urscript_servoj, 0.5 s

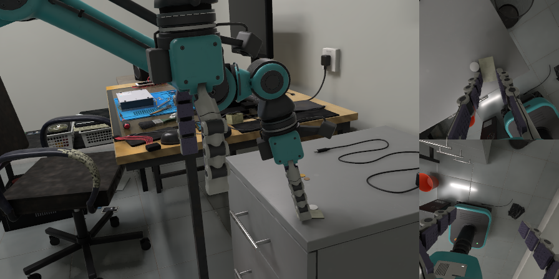R joints -6 26 124 0 90 6, 555 -127 926, 0 0 -100, 0 -100 0, 116. L joints -11 69 123 2 77 -9, 778 18 745, 21 -8 -97, -34 -94 0, 29. Torso joints 103. Camera 462 -525 1108, 24 91 -33, 95 -29 -9
servoj([-0.0986, 0.4517, 2.1698, -0.0006, 1.5688, 0.0990]) # right
rq_move(0) # right
servoj([-0.1997, 1.2099, 2.1464, 0.0337, 1.3443, -0.1509]) # left
rq_move(191) # left
set_torso([0.103])

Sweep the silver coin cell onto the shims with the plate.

servoj([-0.0963, 1.2530, 2.0957, 0.0567, 1.3477, -0.2570]) # left
rq_move(204) # left
